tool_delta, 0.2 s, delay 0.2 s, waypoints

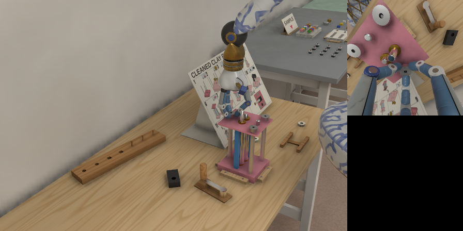R 154 587 1067, -1 100 -1, -94 0 33, 20, tips 0 -17 145, 16 7 146, -16 11 145. Base. Camera 785, -2 48 87, 100 5 0

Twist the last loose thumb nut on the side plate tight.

R499499499500500485504t500499500i502501500m498501500 B500500500
